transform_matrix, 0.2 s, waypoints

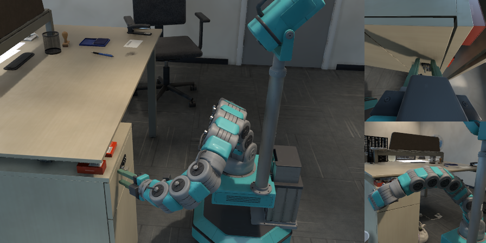R 471 387 601, 73 -64 -21, 12 -18 98, 29. Camera 176 1465 1450, 7 -87 -49, -100 -9 2
matrix: 0.667 0.124 0.735 0.471 0.743 -0.181 -0.644 0.387 0.053 0.976 -0.213 0.601; gripper: 0.029

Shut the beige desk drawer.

matrix: 0.658 0.082 0.748 0.466 0.752 -0.120 -0.648 0.381 0.037 0.989 -0.141 0.599
